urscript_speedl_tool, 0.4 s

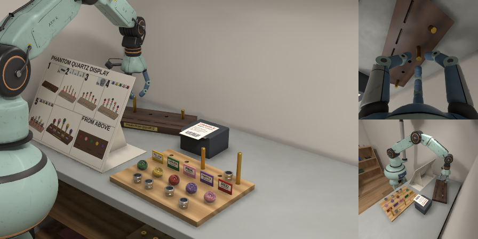R -162 580 1657, 0 100 2, 33 -2 95, 32, tips 0 -24 146, 21 12 147, -21 12 146. Base. Camera 683, 0 38 92, 100 -1 0

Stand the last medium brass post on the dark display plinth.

speedl(in_tool([-0.104, -0.089, -0.043, 0.00, 0.00, 0.00]), a=5)
rq_move(197)
set_thumb([0.000, 0.000, 0.000])
set_index([0.000, 0.000, 0.000])
set_middle([0.000, 0.000, 0.000])
set_base([0.000, 0.000, 0.000])
